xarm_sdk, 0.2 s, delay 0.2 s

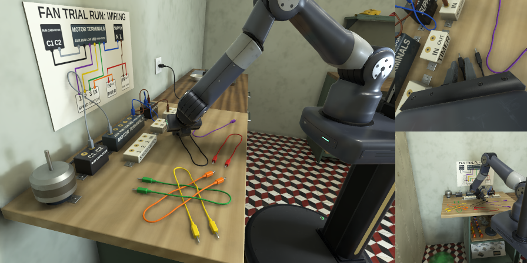R 621 -95 16, 15 -69 -71, -98 -22 0, 19. Base. Camera 649 650 388, -12 -89 -44, -99 10 6
arm.set_servo_cartesian([620.7, -95.0, 15.5, 180.0, -45.0, -77.4])
arm.set_gripper_position(146)
base.move(0.0, 0.0, 0.0)

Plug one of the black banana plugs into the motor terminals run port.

arm.set_servo_cartesian([620.6, -95.2, 13.8, 179.9, -45.0, -77.3])
arm.set_gripper_position(0)
base.move(0.0, 0.1, 0.0)
